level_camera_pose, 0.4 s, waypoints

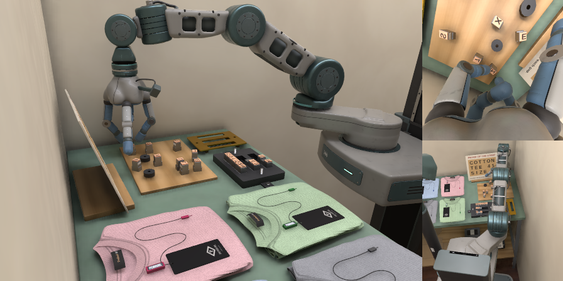R -202 293 744, 0 100 0, -98 1 -21, 21, tips 0 -20 157, 126 0 136, 0 20 158, 23 0 98. Base. Camera 353, 1 37 93, 100 -2 0
R449573436500600500402501479021t500500500i500500500m500500500r500500500 B500500500

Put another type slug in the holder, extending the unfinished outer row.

R449578436500600500402501479021t500499500m500501500
